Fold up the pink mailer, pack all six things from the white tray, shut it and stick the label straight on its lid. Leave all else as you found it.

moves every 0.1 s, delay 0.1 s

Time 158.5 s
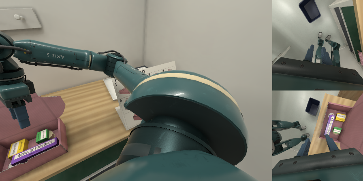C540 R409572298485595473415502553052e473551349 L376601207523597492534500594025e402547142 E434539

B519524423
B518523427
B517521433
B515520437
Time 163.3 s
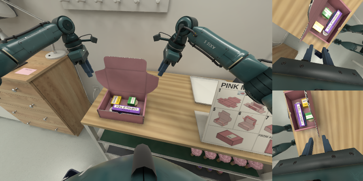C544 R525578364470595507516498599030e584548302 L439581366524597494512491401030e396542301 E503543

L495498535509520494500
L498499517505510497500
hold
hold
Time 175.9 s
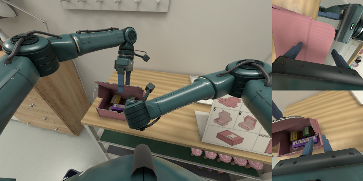C544 R506601330510570571596511475030e572545306 L483585338492587451485450415100e433533313 E503543

R526512518487516529500e554513473 L496515491501501500500
R514511526485517527500e539515477 L496515491504501499500
R508511531485517526500e524518482 L497513494505500499500
R505512534484517527500 L498508497
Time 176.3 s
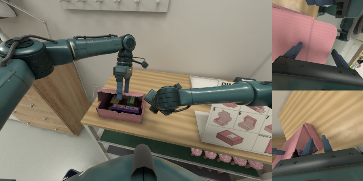C544 R517605337493583556576540449030e595551296 L481591334491588453483453414100e428534313 E503543

R499515535486516524500 L499503499501500500500
R488522536490512518500
R481527530494507511500
R484524517497503505500
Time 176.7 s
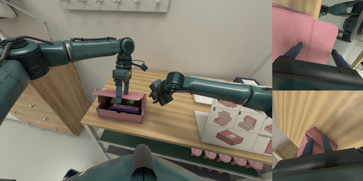C544 R518610349476587543549549428030e597559293 L481593333492590456483456412100e425535312 E503543

R491518505
R496517500
R498515499
R500515499
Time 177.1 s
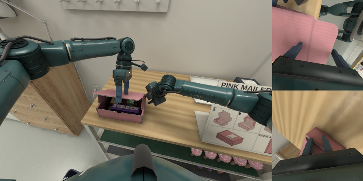C544 R512619356471587541542550424030e592564295 L481593334492590457483456412100e425535313 E503543

hold
hold
L501506505
L501511509500500500500
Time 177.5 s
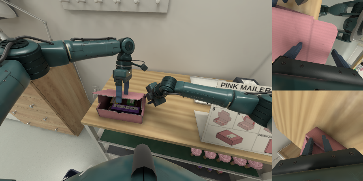C543 R512619357470586542541552425031e592564295 L481593334492590457483456412100e425535313 E503543

L501513511503500499500
L501511510506500499500
L501510508511499498500
L501512507515499497500
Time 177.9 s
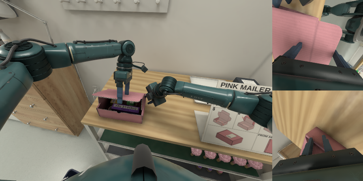C543 R512619357470585543541552425031e592564295 L481596336492591460482459410102e426536314 E503543

L501513506519499496500
L501513506522499495500
L502514507524499495500e476492492
L502515509525499495500e481493493
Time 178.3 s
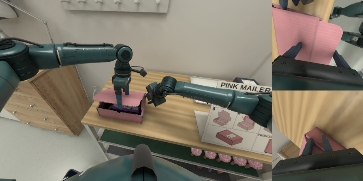C543 R512619357470585543541552425031e592564295 L481600336496598483481483403102e418534312 E503543

R499514497 L503516513523499495500e487497495
L505515516520499495500
L506514519516499496500
L506515521511499497497
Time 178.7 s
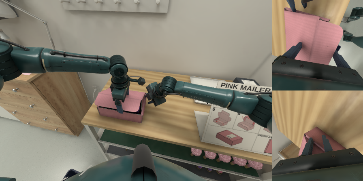C543 R513620358471585543541552425032e593565295 L481606338502599513480513403102e411533309 E503543

L506517523
L505519523499498499500
L504518518495498500500
L503517514492499500500
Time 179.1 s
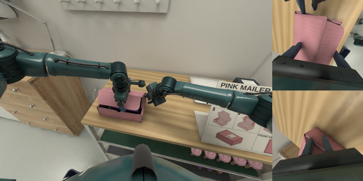C543 R512620358471585543541552425032e592565295 L483610345504597525480526405104e412536310 E503543

L502515505492499500500
L500511496493499501500
L499510491492499501500
L498511490490499501500
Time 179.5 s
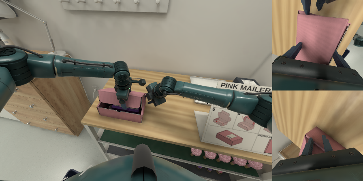C543 R512620357470585543541552425031e592565295 L484614350504597522481523404101e415538311 E503543

L498512490488499502500
L498512489487500502500
L498511488488500502500
L498509488489500501500
